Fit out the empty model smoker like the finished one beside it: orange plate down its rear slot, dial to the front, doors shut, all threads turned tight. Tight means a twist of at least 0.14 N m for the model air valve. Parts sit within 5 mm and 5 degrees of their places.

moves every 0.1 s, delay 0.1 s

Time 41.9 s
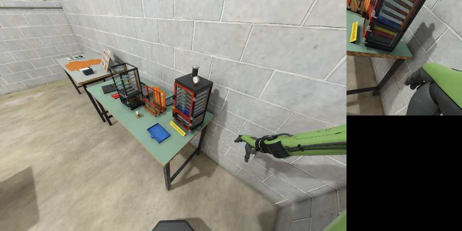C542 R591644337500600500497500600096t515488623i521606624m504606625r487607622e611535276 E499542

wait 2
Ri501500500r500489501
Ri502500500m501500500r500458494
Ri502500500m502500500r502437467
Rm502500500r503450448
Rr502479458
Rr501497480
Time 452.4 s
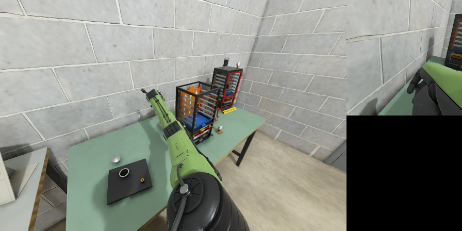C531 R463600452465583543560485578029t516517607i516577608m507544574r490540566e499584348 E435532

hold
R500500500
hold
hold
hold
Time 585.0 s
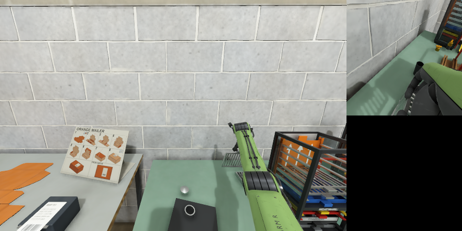C513 R598597418480592533597513522015t518526608i517566608m507545563r490538558e566577329 E470513

R456469511502487504500
R456466509502487504500
R456464507502486504500
R458463505502486503500
R460462503503487502500
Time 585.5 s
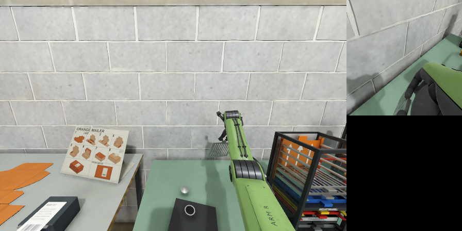C513 R574581423466589529588519544015t518526608i517566608m507545563r490538558e556569334 E470513

R461461501503487502500
R461459499504487502500
R462458496504487501500
R464457494504487501500
R465456492504487500500
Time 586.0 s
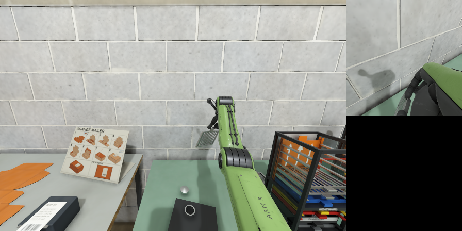C513 R554561423457587525574518564015t518526608i517566608m507545563r490538558e547559336 E470513

R466455491505487500500
R467456489505488500500
R469455487505488499500
R470455484506488499500
R471454482506488498500
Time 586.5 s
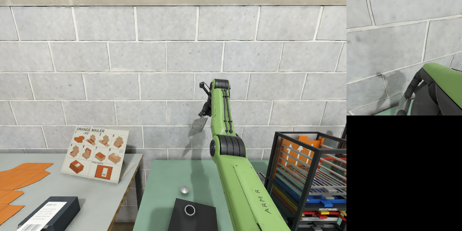C513 R537539418452585522558512581015t518526608i517566608m507545563r490538558e539547335 E470513

R472454480506488498500
R473454479506488498500
R475455476506488498500
R476456475507489497500
R478457473507489497500
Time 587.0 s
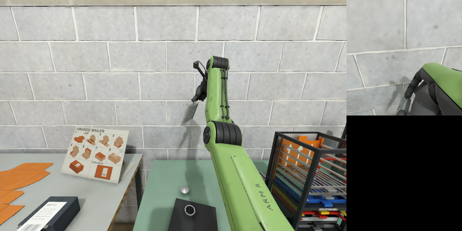C513 R523516407451585521540501592015t518526608i517566608m507545563r490538558e532535331 E470513

R480460474507490497500
R484467478506492497500
R489476483504494498500
R494487491
hold
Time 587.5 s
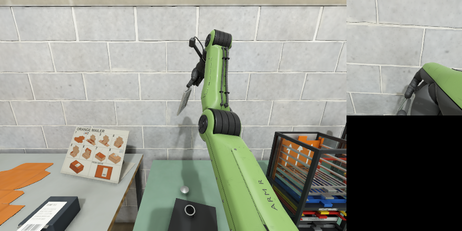C513 R514498395452585523525488596015t518526608i517566608m507545563r490538558e527525327 E470513

R500499500500500500500
hold
R500499500
B500500497
B500500490
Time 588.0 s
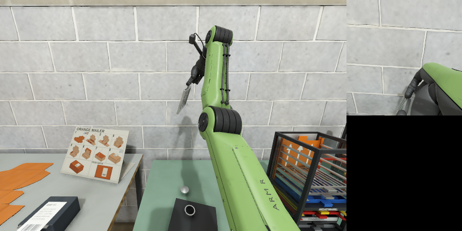C513 R514497395452585522524488596015t518526608i517566608m507545563r490538558e527524326 E470513

B500500481
B500500472
R502499499 B500500465
B500500458
B500500451
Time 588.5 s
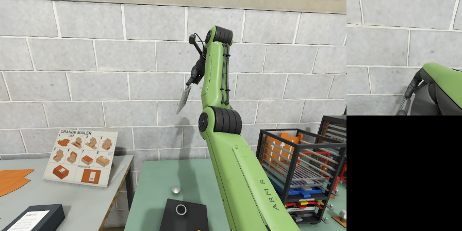C513 R514497395452585522524488596015t518526608i517566608m507545563r490538558e526524326 E470513

B500500444
R501500499 B500500438
B500500433
R501499500 B500500428
R501499500 B500500423
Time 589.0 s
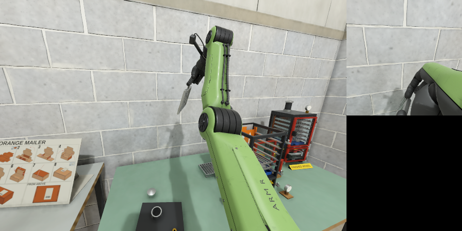C513 R514497395452585522524488596015t518526608i517566608m507545563r490538558e525524326 E470513

R501499499 B500500419
B500500416
B500500414
R500499499 B500500412
B500500410
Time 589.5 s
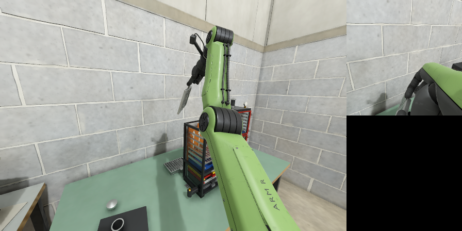C513 R514497395452585522524488596015t518526608i517566608m507545563r490538558e524524326 E470513

B500500410
B500500411
B500500412
B500500414
B500500416
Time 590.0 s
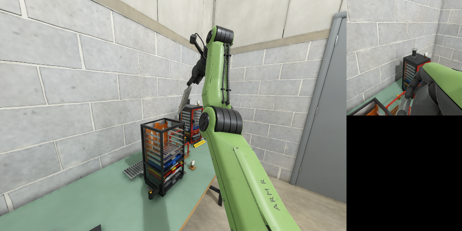C513 R514497395452585522524488596015t518526608i517566608m507545563r490538558e524524326 E470513

B500500420
B500500424
B500500429
B500500434
R498500499 B500500440
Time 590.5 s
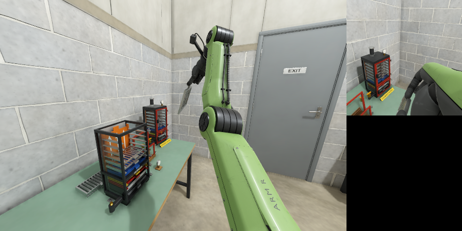C513 R514497395452585522524488596015t518526608i517566608m507545563r490538558e525524326 E470513

B500500447
B500500453
B500500460
R499499500 B500500468
B500500475
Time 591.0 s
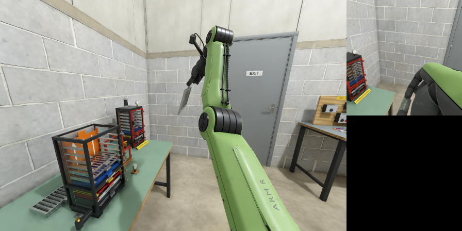C513 R514497395452585522524488596015t518526608i517566608m507545563r490538558e526524326 E470513

B500500483
R498500499 B500500491
hold
hold
hold
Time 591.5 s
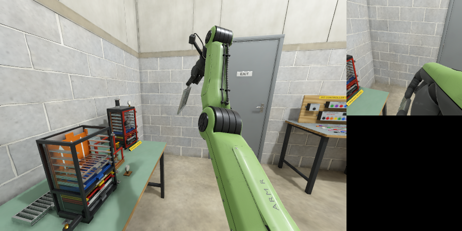C513 R514497395452585522524488596015t518526608i517566608m507545563r490538558e527524326 E470513

hold
hold
B495500500
B483500500
B467500499
B453500499
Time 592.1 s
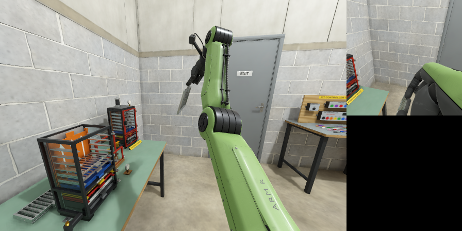C513 R514498395452585522524489596015t518526608i517566608m507545563r490538558e527524326 E470513

B445500499
B442500499
B446500499
B456500499
B470500499
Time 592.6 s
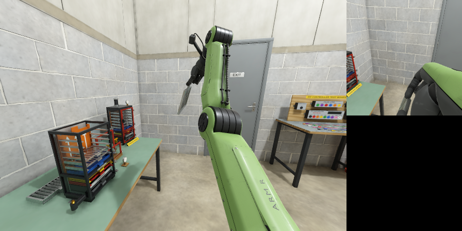C512 R514497395452585523524488596015t518526608i517566608m507545563r490538558e526524328 E470513

B487500501
B498500509
B502500524
R497501502 B501500541
R497498498 B500500556
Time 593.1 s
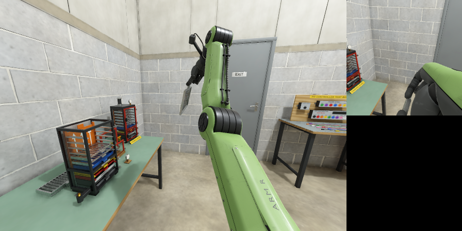C513 R514498395452585522524488596015t518526608i517566608m507545563r490538558e529524325 E470513

B499500566
B499500572
R499500500 B500500573
B500500570
B500500562
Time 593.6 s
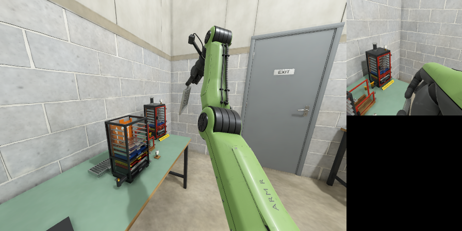C513 R513497395452585522524488596015t518526608i517566608m507545563r490538558e530524325 E470513

B500500549
R502499499 B500500533
B500500516
R503499499
R503499499
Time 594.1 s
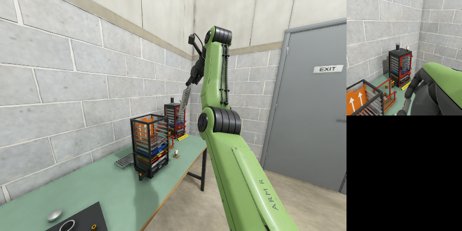C513 R513497395452585522524488596015t518526608i517566608m507545563r490538558e527524326 E470513

hold
hold
hold
R496508505499501500500
R492517512499503500500
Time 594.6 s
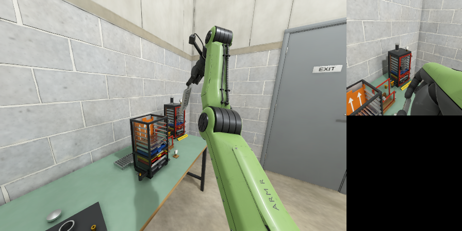C513 R514497395452585522524488596015t518526608i517566608m507545563r490538558e527524326 E470513

R487529519498504500500
R484537523497505500500
R483542523497505500500
R484544522497506500500
R485545520497506500500
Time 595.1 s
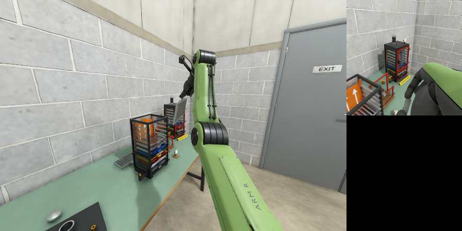C513 R507515405454586523531492595015t518526608i517566608m507545563r490538558e523536331 E470513

R486546519497505500500
R486547517498505500500
R487548515498505500500
R487547512498505500500
R489544510498504501500
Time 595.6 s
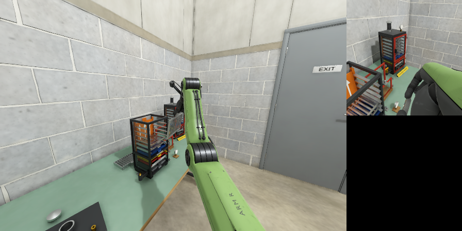C513 R500539414456587523540496592015t518526608i517566608m507545563r490538558e519555336 E470513

R492534507498503500500
R495524504499502500500
R497512501
R498505500
hold
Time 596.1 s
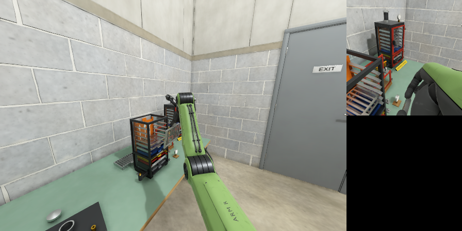C513 R496553417456587523544498590015t518526608i517566608m507545563r490538558e518568336 E470513

hold
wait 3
R501498499
hold
hold
hold
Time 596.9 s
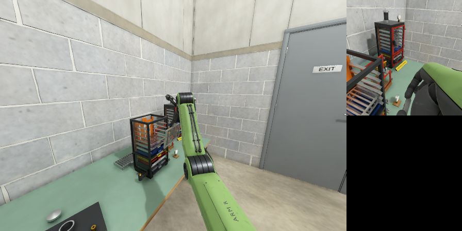C513 R496553417456587523544498590015t518526608i517566608m507545563r490538558e518568336 E470513

R496511503
R491523506500501500500
R486538509
R484547510500501500500
R483553509500501501500
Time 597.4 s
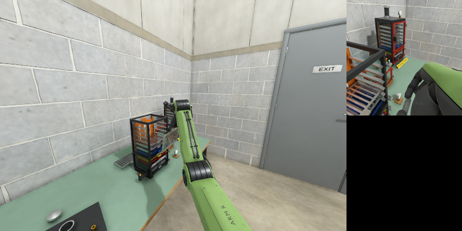C513 R493564419456587523545498590015t518526608i517566608m507545563r490538558e517573336 E470513

R483553508
R484554505500501501500
R485555503
R488554501500501501500
R491550501501501501500
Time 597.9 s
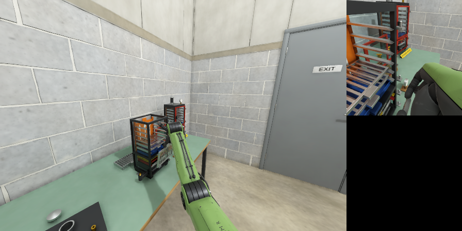C513 R485592422455586523546499589015t518526608i517566608m507545563r490538558e516592332 E470513

R496539503503500501500
R501527506504500500500
R503513506503500500500
R502505503
hold
